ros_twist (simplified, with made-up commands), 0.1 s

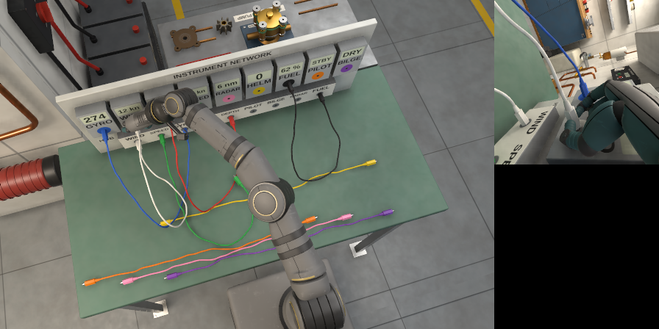R 645 302 181, 41 19 -89, -7 98 17, 3, tips 17 28 91, 15 48 92, 5 38 52. Base. Camera 71 149 1181, 35 -10 -93, -29 -96 -1

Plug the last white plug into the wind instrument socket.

twist: {linear: {x: 0.011, y: -0.029, z: -0.001}, angular: {x: 0.00, y: 0.00, z: 0.00}}
gripper: {position: 0.000}
thumb: {thumb_x: 0.000, thumb_y: 0.000, thumb_z: 0.000}
index: {index_x: 0.000, index_y: 0.000, index_z: 0.000}
middle: {middle_x: 0.000, middle_y: 0.000, middle_z: 0.000}
cmd_vel: {linear: {x: 0.000, y: 0.000}, angular: {z: 0.00}}
